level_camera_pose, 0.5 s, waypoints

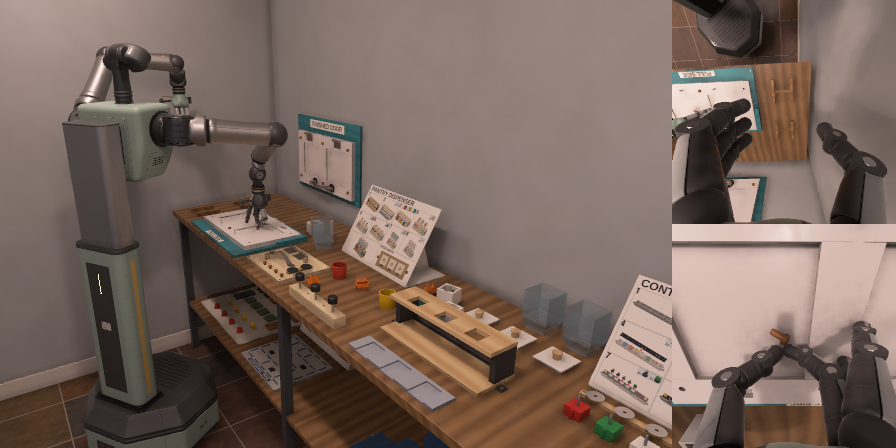R -346 751 2223, 0 100 0, -61 0 79, 0, tips 0 -10 142, 23 82 144, 0 6 146, -23 73 147. L -745 346 2520, 0 100 -1, -44 1 90, 76, tips 0 48 145, 23 -46 147, 0 -46 146, -23 -46 147. Base. Camera 1619, 0 32 95, 100 0 0
R413688806500600500439500579000t500500500i500500500m500500500r500500500 L314587880500600499456501590076t500500500i500500500m500500500r500500500 B500500500

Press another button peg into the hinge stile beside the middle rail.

R412687805500600499444500583000t500513487i500516489m500479474r500522488 L314586880500600499456501590077 B501500500
